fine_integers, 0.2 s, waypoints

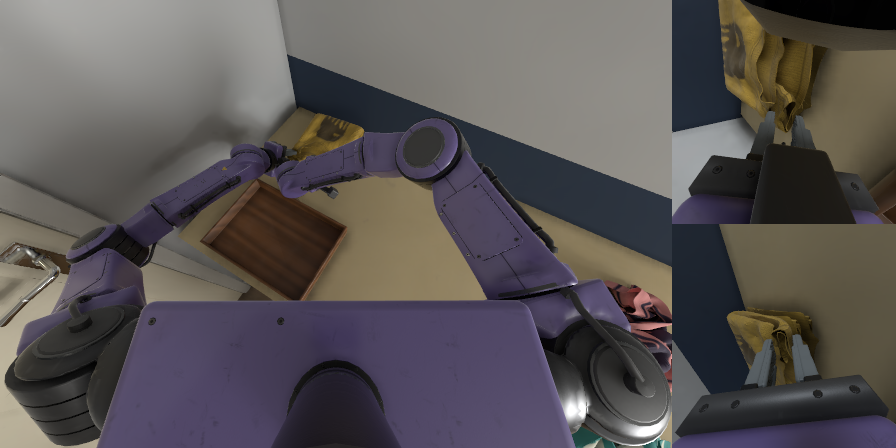R 578 33 874, 66 -35 -66, -58 31 -75, 26. L 633 156 871, 65 -36 -67, -59 31 -75, 27. Base. Head 0 66. Camera 110 0 1479, 41 0 -91, 0 -100 0
57839,3263,87354,-13024,21713,-9821,2580,63328,15630,87109,-13135,21783,-9835,2652,0,0,0,-16,11495

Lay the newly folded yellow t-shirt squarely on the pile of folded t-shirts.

52056,1113,90679,-15041,21932,-7805,3681,59131,16329,90373,-15154,21986,-7781,3696,41,0,5,48,11347
